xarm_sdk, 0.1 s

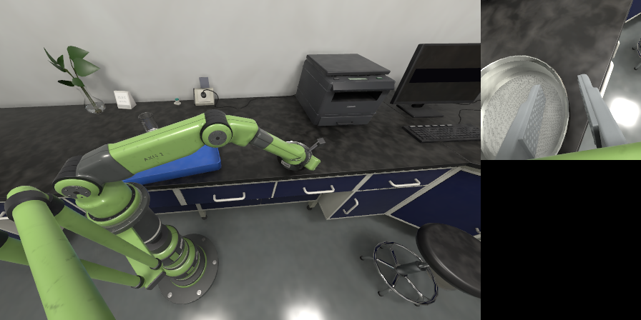R 624 -359 871, 75 -14 -65, -18 -98 0, 42. Camera 61 -429 1386, 52 43 -73, 64 -77 0
arm.set_servo_cartesian([624.2, -359.3, 871.2, -179.9, -49.7, -10.6])
arm.set_gripper_position(340)

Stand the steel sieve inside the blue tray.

arm.set_servo_cartesian([628.8, -360.5, 856.0, -180.2, -49.9, -10.4])
